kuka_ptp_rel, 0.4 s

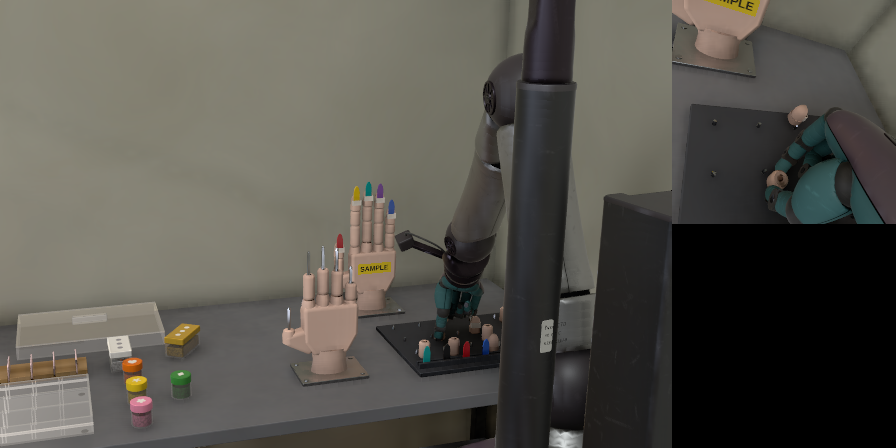R joints 4 21 -12 115 -16 7 43, 536 -118 27, 10 14 -98, 80 -61 -1, 5, tips 15 32 124, 16 60 125, 7 44 72, -10 40 64, -21 39 57. Torso joints 539. Camera -708 657 616, 88 -40 -27, -42 -91 1

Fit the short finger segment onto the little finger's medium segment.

PTP_REL {A1 -1.52, A2 -6.54, A3 1.84, A4 -0.40, A5 0.25, A6 7.14, A7 -1.04}
GRIP(0.0)
SET_middle({middle_x 0.1, middle_y 0.3, middle_z -3.7})
SET_ring({ring_x 0.1, ring_y 0.0, ring_z -4.3})
SET_little({little_x -0.4, little_y 0.8, little_z -3.0})
